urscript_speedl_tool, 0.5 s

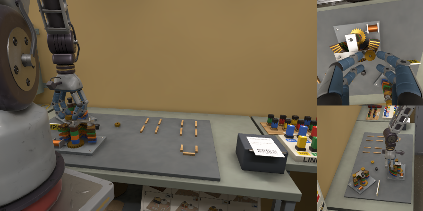R -314 273 739, 0 100 -1, -97 1 23, 31, tips 18 -24 147, 18 23 147, -18 23 146, -18 -23 146. Base. Camera 388, 0 31 95, 100 -1 0

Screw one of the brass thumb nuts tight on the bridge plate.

speedl(in_tool([0.020, 0.031, 0.000, -0.01, 0.00, -2.24]), a=5)
rq_move(194)
set_thumb([0.000, 0.002, -0.001])
set_index([0.000, 0.000, 0.000])
set_middle([0.000, 0.000, 0.000])
set_ring([0.000, 0.000, 0.000])
set_base([0.000, 0.000, 0.000])
